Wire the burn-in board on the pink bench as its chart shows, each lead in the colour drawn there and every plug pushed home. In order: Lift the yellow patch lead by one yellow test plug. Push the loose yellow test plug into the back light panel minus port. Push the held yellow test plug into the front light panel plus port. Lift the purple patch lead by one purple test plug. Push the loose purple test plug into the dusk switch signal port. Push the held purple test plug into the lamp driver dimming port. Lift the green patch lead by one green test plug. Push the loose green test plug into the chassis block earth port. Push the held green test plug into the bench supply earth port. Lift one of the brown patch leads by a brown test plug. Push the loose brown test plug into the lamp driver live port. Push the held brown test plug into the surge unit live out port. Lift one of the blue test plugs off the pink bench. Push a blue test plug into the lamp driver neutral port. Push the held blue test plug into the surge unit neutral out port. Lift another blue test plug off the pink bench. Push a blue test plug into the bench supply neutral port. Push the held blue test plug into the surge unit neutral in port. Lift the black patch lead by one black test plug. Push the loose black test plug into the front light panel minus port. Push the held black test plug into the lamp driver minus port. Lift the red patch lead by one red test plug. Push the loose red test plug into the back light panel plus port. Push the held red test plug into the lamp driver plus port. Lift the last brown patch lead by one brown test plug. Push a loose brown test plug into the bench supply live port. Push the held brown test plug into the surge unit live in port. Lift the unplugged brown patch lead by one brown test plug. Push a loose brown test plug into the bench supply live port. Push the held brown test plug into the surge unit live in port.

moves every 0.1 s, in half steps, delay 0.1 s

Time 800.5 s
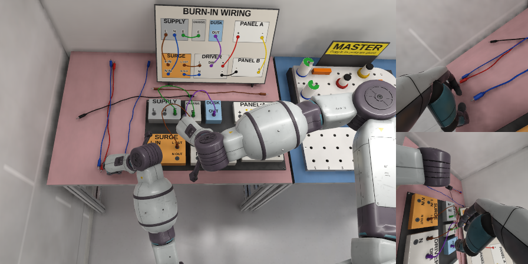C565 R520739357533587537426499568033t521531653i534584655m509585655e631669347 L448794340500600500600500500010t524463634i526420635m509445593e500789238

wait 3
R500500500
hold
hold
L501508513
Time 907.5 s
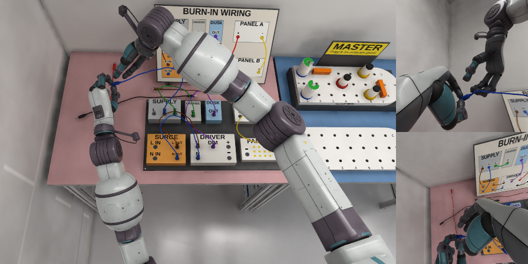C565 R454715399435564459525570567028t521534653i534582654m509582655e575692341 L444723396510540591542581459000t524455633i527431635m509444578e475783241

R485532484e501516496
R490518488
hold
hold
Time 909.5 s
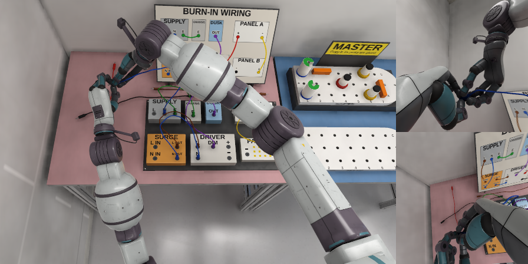C565 R451721396433562459525570566003t522544653i534568654m510568655e575697341 L444723396510540591542581460000t524455633i527431635m509444578e475783241

hold
Rt500507498i499497499 Lt500495498i501506497
Lt500501500i500501500
Li500499500
hold
Lt500500499i500499500
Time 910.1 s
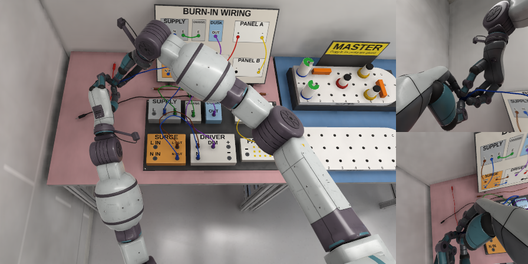C565 R451721396433562459525570566003t522545653i534569654m510568655e575697341 L445723396510540591542581460000t524457633i527430635m509444578e475783241

Lt500501500i500499500
Lt500505500i499495499m500500501
Lt500509502i498489500m500501506
Lt500507500i498489500m500500507
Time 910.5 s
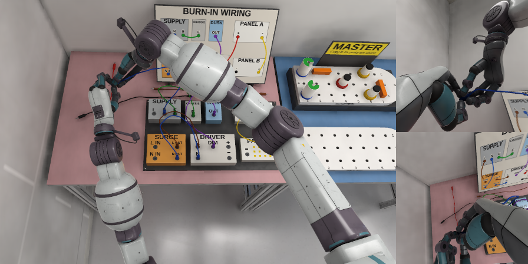C565 R451721396433562459525570566003t522545653i534568654m510568655e575697341 L445723396510540591542581460002t524459633i527428635m509444579e475783241

Lt500502500i499495501m500500507
Lt500499499i500500501m500500507
Li500502500m500501506
Lm500501505
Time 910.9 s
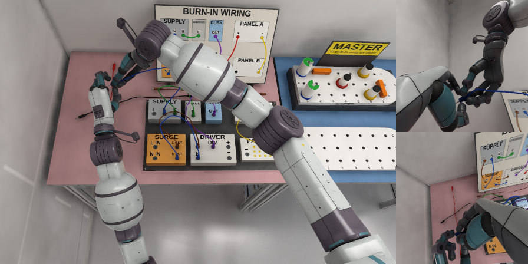C565 R451721396433562459525570566002t522545653i533568654m510568655e575697341 L445723396510540591542581460012t524464634i526418635m509444588e475783241

hold
hold
hold
L491502495
L476504485
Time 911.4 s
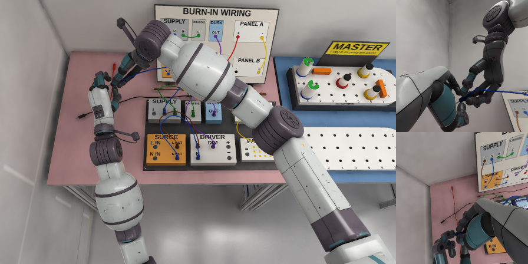C565 R451721396433562459525570566002t522545653i533568654m510568655e575697341 L445723396510540591542581460011t524464633i526419635m509445593e475783241

R510498497504496500500 L454512474496498500500
R524496492508490496500 L435524469487498500500
R533504480516480491500 L425542477475498499500
R530518464526466488500 L421558494461496501500t500498499i500503499m500500499
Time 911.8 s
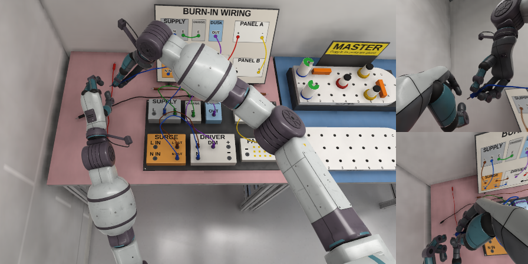C565 R453721395435564459524568569002t522545653i533568654m510568655e578697341 L436726392509544589542580457011t524464633i526419635m509445593e469782237

R522530451532458484500 L424570510450496503500t500501500i500501500m499500500
R519534447532454482500 L424578516444494503500t500498499i500502499m500500499
R520532446532454482500e533500508 L425578519442494502500t500500501i500499501m500500501
R521534444534454483500t500508498m499495498e536498507 L425578517444494503500
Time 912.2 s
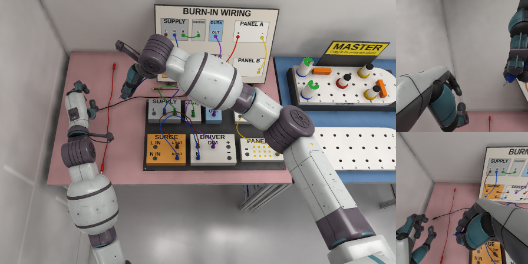C565 R459726387454579459510551586002t522545653i533568654m510568655e585699343 L421741392506569572543563435009t524463633i526421635m508445592e456775239

R523532444534454483500t500507498e534498506 L425576517444494503500
R521534444532454482500e530500507 L425576517444494503500
R521536444532456482500e528500506 L427582520444494503500
R519536443532456482500e528498506 L427584520445494503500
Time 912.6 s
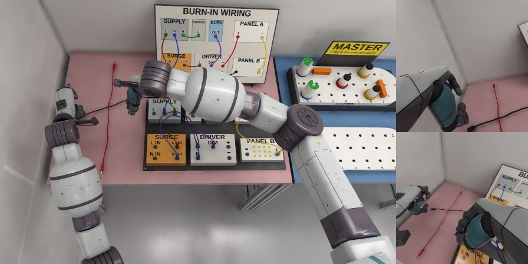C565 R464734375477592469485528595002t522545653i533568654m509567655e592699344 L405758394503592540545534418010t524463634i526420636m509446593e445763250

R522532442534454483500e528494506 L435582519452494503500
R524538441532454482500e526494505 L451588512461496503500
R524540441532456482500 L469590508473498503500
R523538443532456482500t500507498i499497499 L481584506486498503500
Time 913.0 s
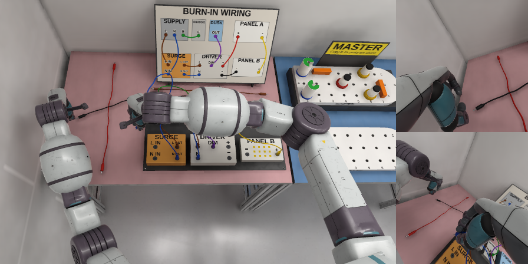C565 R469742364496599488458509590002t522545653i533568654m509567655e598699346 L392777396501600507548505412010t524463634i526420636m509446593e441749264

R524546441532456482500t499506498 L492572504495500502500
R525556443532456482500 L500558500499500502500
R526568454529460485500e521506501 L502534501
R523580466524466487500m500497499e520514499 L502516501
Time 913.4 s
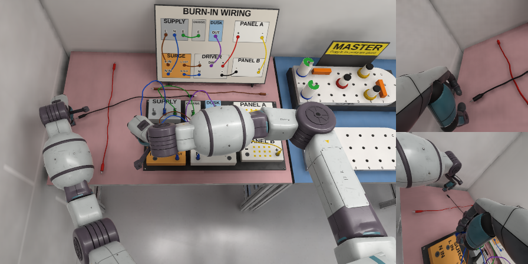C565 R475751354509599513432497573002t522545653i533568654m509567654e602699346 L389791397501600499548499412010t524463634i526420636m509446593e443747268

R522586480516476491500e517526495
R517584494508486495500e514534492
R512574502503494497500e511534493
R508558507e507530494
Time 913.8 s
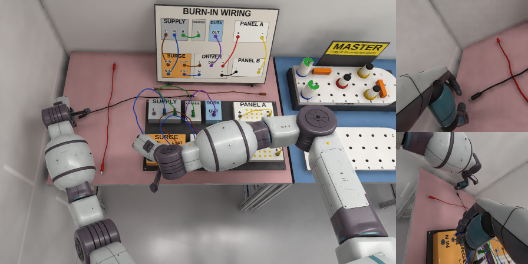C565 R479767349512595528419493559002t522545653i533568654m509567655e606703345 L389793397500600500548500412010t524463634i526420636m509446593e443748267

R504538506e506520496
hold
hold
R500500500
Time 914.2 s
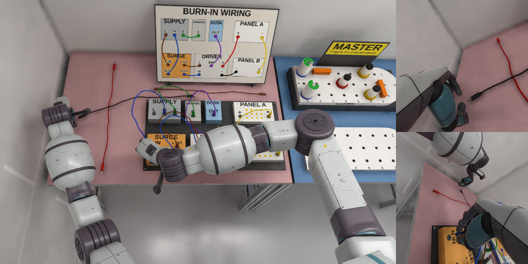C565 R480776351513595528419493558002t522545653i533568654m509567655e607707345 L389793397500600500548500412010t524463634i526420636m509446593e443748267

hold
hold
hold
hold
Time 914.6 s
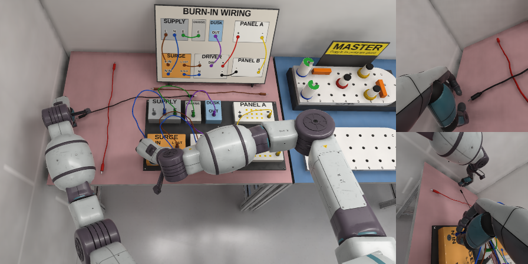C565 R480776351513595528419493558002t522545653i533568654m509567655e607707344 L389793397500600500548500412010t524463634i526420636m509446593e443748267

R498510495501500492500 L511510506
R495522492502500482500 L519520513
R493526495502500482500t500507498m500496498 L523528517
R495520502502500488500 L522528517
R498514506500500494500 L519526511
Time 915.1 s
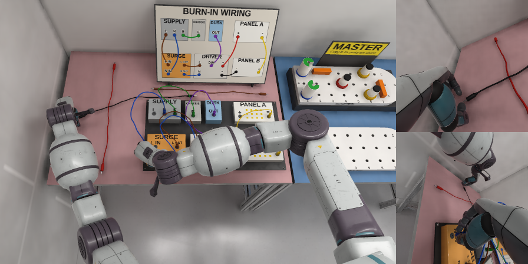C565 R480779350521593529419500558002t522545653i533568654m509567655e601707344 L392797399500600500548500412010t524463634i526420636m509446593e445748269

R500510506 L513520505
R500510504 L506510502
R500510500
R499508497
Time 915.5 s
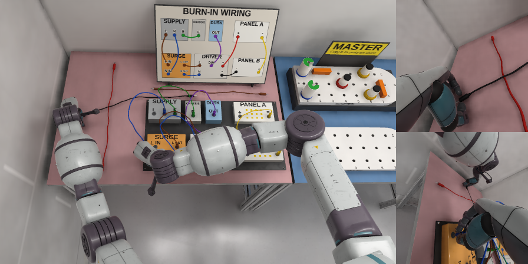C565 R480782351524593529419502558002t522545653i533568654m509567655e600708344 L395800400500600500548500412010t524463634i526420635m509446593e447749270

R500504500
hold
hold
Rt500508497i500497499m499495498
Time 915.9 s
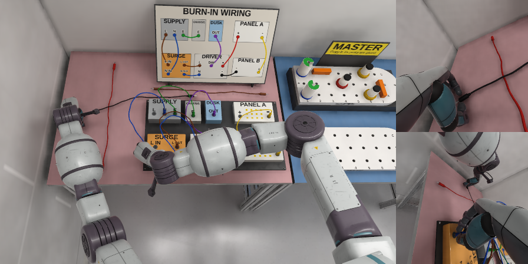C565 R480783351523593529419502558002t522545653i533568654m509567654e600708343 L395801400500600500548500412010t524463634i526420635m509446593e447749270

Rt500509497
Rt501512496i499495498m499494497 Li499500500
R500508500t501516495i499493498m499492496
R502516501t501519493i498492497m499491495 L500504500t500498499i500501500
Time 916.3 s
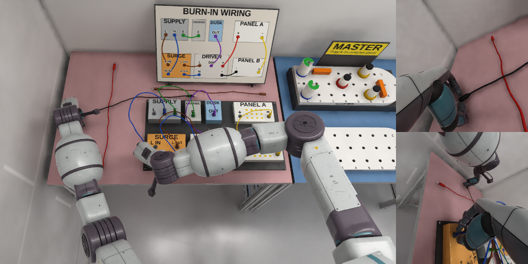C565 R480783351523593529419502558001t522546653i534567654m509566654e600708343 L395801400500600500548500412010t524463634i526420635m509446593e447749270

R502522501t501517494m499491496e499506497 Lt500495500i500505501
R501524503t501519494i498492497m499490496e499506497
R503526503t502521492i498491496m500489495e499508497 Lt500497500i500505500
R503528503t502522491 Lt500498500i501505500
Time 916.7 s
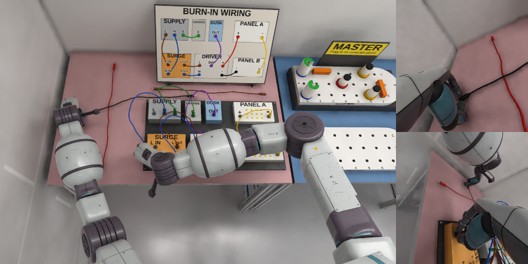C565 R480785350523593530419502558000t522547652i533566654m508566654e599709343 L395800400500600500548500412004t524459633i526424636m509446593e447749270

R502522505t502521492i498490497 Lt500498500i501505500
Lt500497500i500505500
Lt500501500i499500500
R502522505 Lt501496497i501504498m500500498
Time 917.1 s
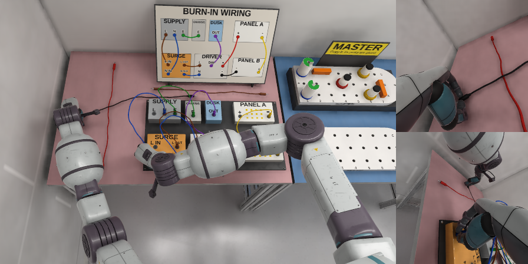C565 R480786350523593530419501558000t522548652i534565654m509565654e600710343 L395801400500600500548500412000t524457634i527429635m509446593e447749270

Lt502490494i502509495m500501496
Lt502486493i502512494
Lt502488494m500500496
Lt502487495i503512494m500500496
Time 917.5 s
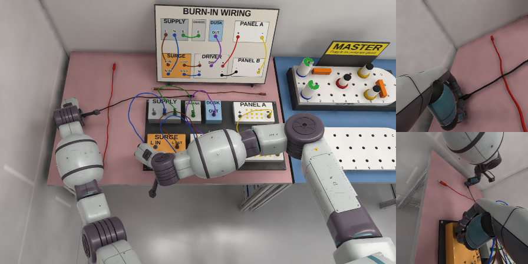C565 R480786350523593530419501558000t522548652i534565654m509565654e600710343 L395801400500600500548500412000t524456632i527430634m509446590e447749270

Lm500500496
Lm500500496
Lm500500496
hold
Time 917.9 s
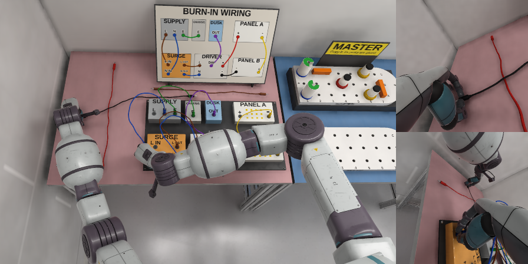C565 R480786350523593530419501558000t522548652i534565654m509565654e600710343 L395801400500600500548500412000t524454632i531431635m509446585e447749270

Li499512493m500500496
Rt502522492i497491496m499490495
R503518503t501514495i498497498m499496497
R501514503t500499499i501507500m500507500 Lm500498499
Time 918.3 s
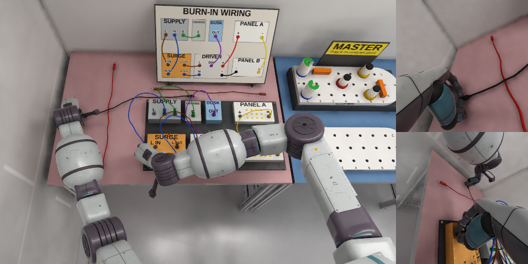C565 R480786350523593530419501558000t522548652i534565654m509565654e600710343 L395801400500600500548500412000t523454632i529430635m509446580e447749270

R501510503t500489501i500509500m500514501
R499506504t500487501i500512501m500515501
R497500501t500489501i500516502m500512500
R497496501t500496500i500515502m500504500
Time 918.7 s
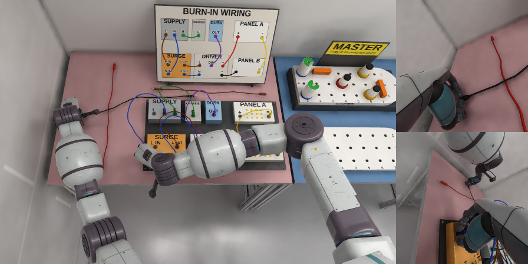C565 R480786350523593529419502558014t522539653i533570652m509577654e600710343 L395801400500600500548500412000t523454632i528430635m509444579e447749270

R498496499i500511501
R500496500i500503501m500498500
Ri500497500
Ri500495500m500499500
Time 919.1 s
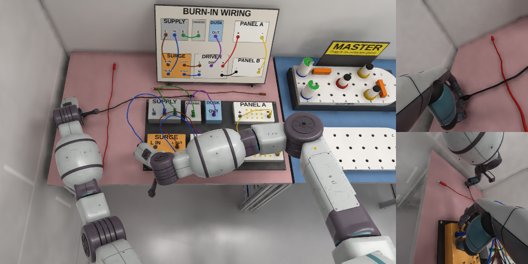C565 R480785351523593529419502558028t522535653i534586655m509581654e599709343 L395801401500600500548500412000t523454632i528430635m509444579e447749270

Ri500496500
hold
Ri500499500
hold
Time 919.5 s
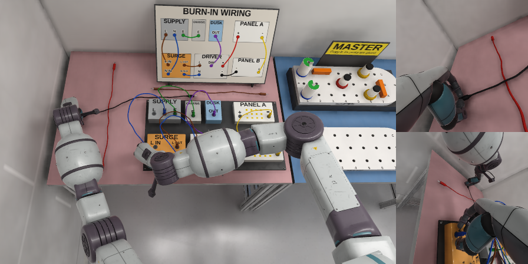C565 R480785351523593529419502558025t522535653i534581655m509580654e599709343 L395801401500600500548500412000t523454632i528430635m509444579e447749270

hold
R501504498
hold
hold
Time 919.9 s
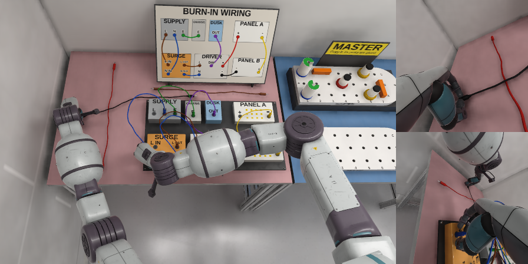C565 R480785350523593529419502558025t522535653i534581655m509580654e599709343 L395801401500600500548500412000t523454632i528430635m509444579e447749270

Lt504489495
hold
hold
L501482498
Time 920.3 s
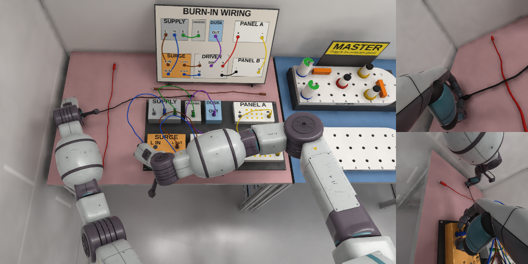C565 R480785350523593529419502558025t522535653i534581655m509580654e599709343 L395801401500600500548500412000t524455632i528430635m509444579e447749270

L501456498
L501420503502500501500
L502396507504502500500t503490496
L504378518510504497500i502511494
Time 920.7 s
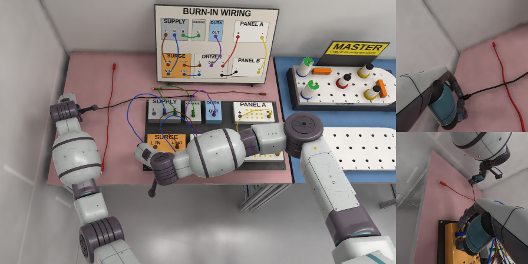C565 R480785350523593529419502558025t522535653i534581655m509580654e599709343 L395790401500600501548501412000t524455632i528430635m509444579e446749269

L504372529517506495500
L508370537519506494500
L507370539522506493500
L506368541522506493500
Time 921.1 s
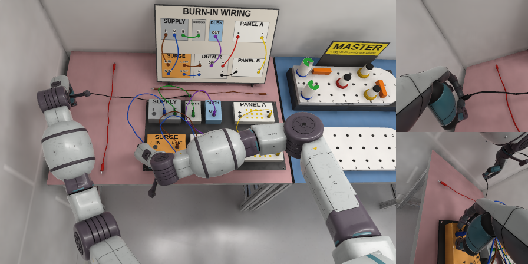C565 R480786350523593529419502558025t522535653i534581655m509580654e599709343 L396763407502599513545510411000t525455632i529430635m509444579e443743272

L506370541521506495500
L506370541523506496500
L507370539523506496500
L507370539524506494500
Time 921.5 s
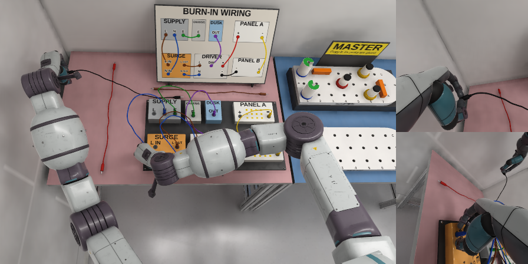C565 R480785350523593529419502558025t522535653i534581655m509580654e599709343 L398736416507596528542523412000t525455632i529430635m509444579e442735278

L507368539524506494500
L505372538523506496500
R499498497 L506376530523506496500
R495482492 L503390499525506495500
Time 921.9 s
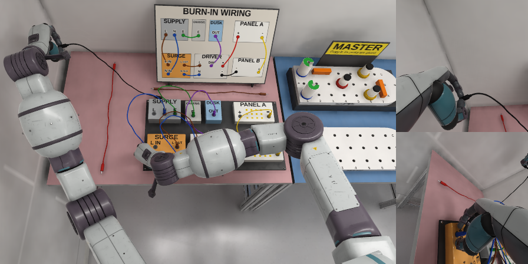C565 R480786350523593529419502558025t522535653i534581655m509580654e599709343 L399709424511590542539535415000t525455632i529430635m509444579e442724285

R487462482 L496412460526506493500
R473438464503504499500e461470503 L487450425524506494500
R452426452508506496500e430462498 L485478407521506495500
R417432471511510493500e392464486 L484500398517506495500
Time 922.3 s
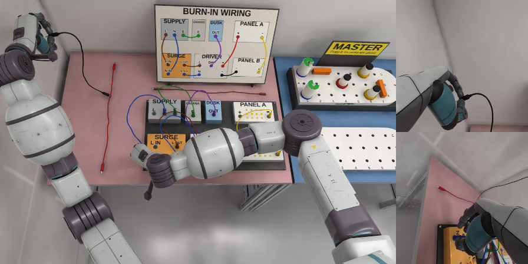C565 R477777346524592530420501559025t522535653i534581655m509580654e596707343 L399693416517581556537547420000t525455633i529430635m509444579e440726282

R392454505512512492500t500498500i500503500m500503500e371474474 L484506398515506495500
R395472542512512492500t500496500i500504500m500505500e383478470 L483508402515506495500
R418484566511510493500e415500471 L487510403515506495500
R450488565508508496500e451524476 L491506403514506497500
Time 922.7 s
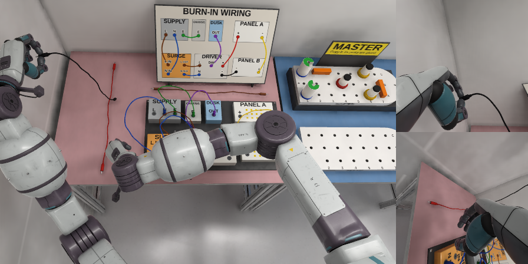C565 R457768349532588534425501566031t522532653i534584655m509584654e574701339 L396693396521574564536556425000t525455633i529430635m509444579e436740268

R474494548504504500500e475538480 L496504407514506497500
R490498526504502501500e492526488 L514500426512508496500
R497500509504500501500e500510496 L532500454510510495500t503491496i500512493
R499502502 L545500489505510498500
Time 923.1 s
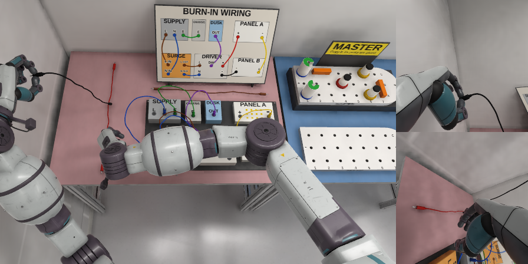C565 R452766357534587535427500568033t522531653i534584655m509585654e567706335 L397692379525567570534562429000t525455633i529430635m509444579e436751255

L548502515501510498500
L548498531500510500500
L548498533500508500500
L545496529500508500500
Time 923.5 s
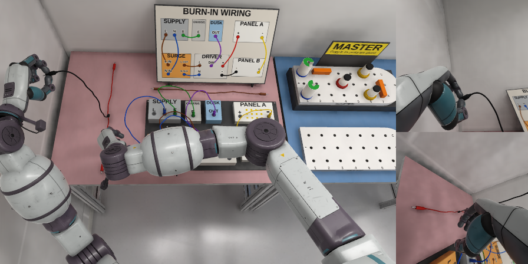C565 R452767357533587536427500568033t522531653i534584655m509585654e567706335 L407692382530565570529563428000t525455633i527431635m509444579e439754256

L545494527501508498500
L546494530501508498500
L546498530500506500500e520498527
L541496528500506500500
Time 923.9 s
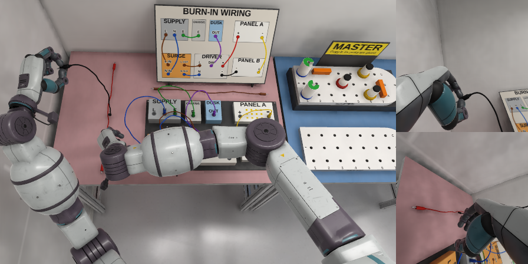C565 R452767357533587536427500568033t522531653i534584655m509585654e567706335 L417691388534565568526563427000t525455633i527431635m509444579e442753260

L534496523500506500500
L519496513
hold
hold
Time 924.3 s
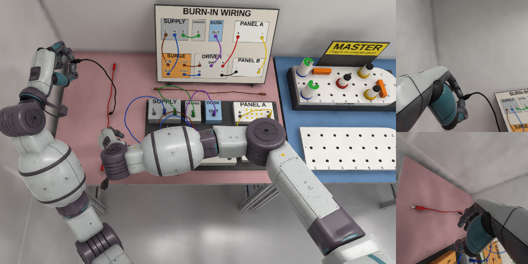C565 R452767357533587536427500568033t522531653i534584655m509585654e567706335 L422690392535565567523563426000t525455633i527431635m509444579e444752264

hold
hold
hold
hold
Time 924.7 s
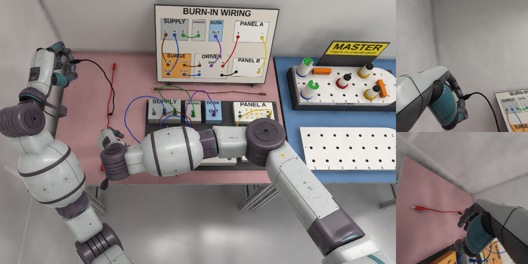C565 R452767357533587536427500568033t522531653i534584655m509585654e567706335 L422690392535565567524563426000t525455633i527431635m509444579e444752264

R500498500
hold
hold
hold
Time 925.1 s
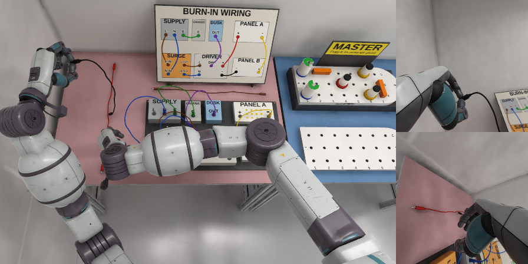C565 R452766357533587536427500568033t522531653i534584655m509585654e567706335 L422690392535565567524563426000t525455633i527431635m509444579e444752264

hold
hold
hold
hold
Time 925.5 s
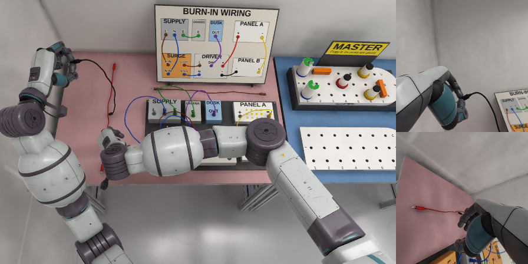C565 R452766357533587536427500568033t522531653i534584655m509585654e567706335 L422690392535565567524563426000t525455633i527431635m509444579e444752264

hold
hold
hold
hold
R486504514502502505500
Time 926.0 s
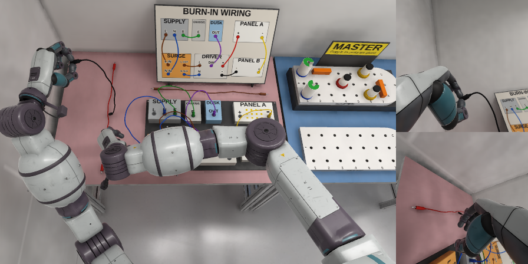C565 R452766357533587536427500568033t522531653i534584655m509585654e567706335 L422690392535565567524563426000t525455633i527431635m509444579e444752264

R468510529505506510500
R442518547508512518500
R424524561512514526500
R415532579516516532500e444524462
